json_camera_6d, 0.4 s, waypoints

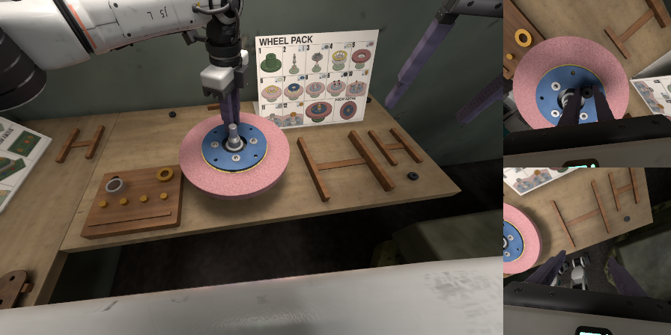R 290 -101 295, 0 59 81, 93 29 -21, 96. L -53 -119 497, 0 59 81, 38 -75 55, 26. Base. Head -5 54. Camera 481, 0 -59 -81
{"right": {"position": [0.290, -0.101, 0.295], "rotation": [0.360, -0.756, 0.546, 0.933, 0.291, -0.212], "gripper": 0.096}, "left": {"position": [-0.053, -0.119, 0.497], "rotation": [-0.925, -0.310, 0.221, 0.381, -0.746, 0.546], "gripper": 0.026}, "base": [0.000, 0.000, 0.000], "head": [-0.095, 0.943]}

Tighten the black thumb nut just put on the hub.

{"right": {"position": [0.290, -0.101, 0.296], "rotation": [0.360, -0.757, 0.546, 0.933, 0.291, -0.212], "gripper": 0.096}, "left": {"position": [-0.053, -0.120, 0.497], "rotation": [-0.232, -0.788, 0.570, 0.973, -0.187, 0.137], "gripper": 0.000}, "base": [0.000, 0.000, 0.000], "head": [-0.096, 0.943]}
